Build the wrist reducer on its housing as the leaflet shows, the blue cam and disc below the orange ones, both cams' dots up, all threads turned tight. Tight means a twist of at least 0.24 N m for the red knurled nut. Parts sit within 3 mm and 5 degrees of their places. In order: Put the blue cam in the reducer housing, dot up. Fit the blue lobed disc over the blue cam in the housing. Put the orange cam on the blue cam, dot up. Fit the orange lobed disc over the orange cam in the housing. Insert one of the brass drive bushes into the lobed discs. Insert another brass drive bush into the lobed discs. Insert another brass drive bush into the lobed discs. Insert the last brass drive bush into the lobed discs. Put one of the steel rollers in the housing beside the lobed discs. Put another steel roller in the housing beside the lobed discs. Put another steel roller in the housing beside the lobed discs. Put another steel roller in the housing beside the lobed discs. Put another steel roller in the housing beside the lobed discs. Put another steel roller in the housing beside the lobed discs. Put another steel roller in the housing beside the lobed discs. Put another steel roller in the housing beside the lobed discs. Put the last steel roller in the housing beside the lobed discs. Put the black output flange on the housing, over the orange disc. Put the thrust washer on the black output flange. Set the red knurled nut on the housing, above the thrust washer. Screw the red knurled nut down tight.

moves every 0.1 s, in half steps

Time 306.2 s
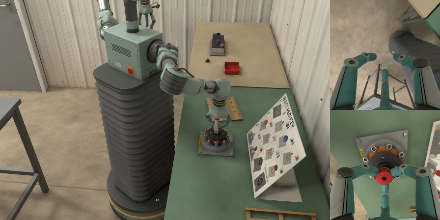C535 R557746556500600500569500428031t500476632i519510632m480512632e504656522 L468688749500600500586500450045t500531647i527485647m473485647e398627762

R496498501500626500500
R496498501500626500500e480548491
R496498501500626500500
R496498501500626500500e481552494
R497498501500626500500
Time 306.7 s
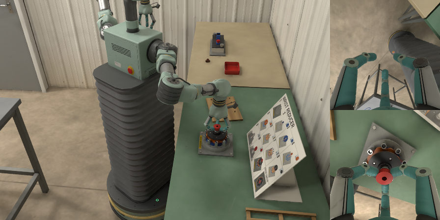C535 R557746556500600500473500404031t500476632i519511632m480512632e500665520 L468688749500600500586500450045t500531647i527485647m473485647e398627763

R497498503500626500500e487558496
R497498503500626500500
R497498503500620500500e487556500
R497496503500584500500i492498496
R497498503500544500500
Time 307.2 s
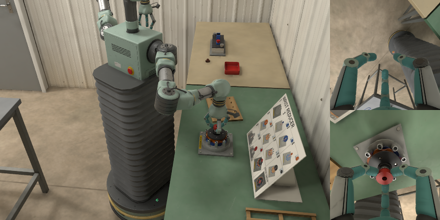C535 R557746556500600501411500454031t500476632i519511632m480512632e497677520 L468688749500600500586500450045t500531647i527485647m473485647e398627762

hold
hold
hold
R498498499500500500500
hold
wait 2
